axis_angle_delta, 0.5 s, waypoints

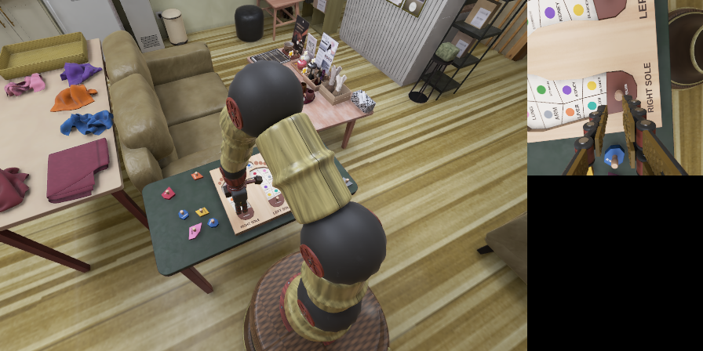R 468 12 89, 0 0 -100, -98 18 0, 21. Base. Camera 37 155 967, 49 -28 -83, -50 -87 0

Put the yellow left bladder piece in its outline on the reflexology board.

position: 10.0 14.4 -1.6; rotation: 0.13 0.96 0.23 0.2; gripper: 2.8
base: 0.0 0.0 0.0
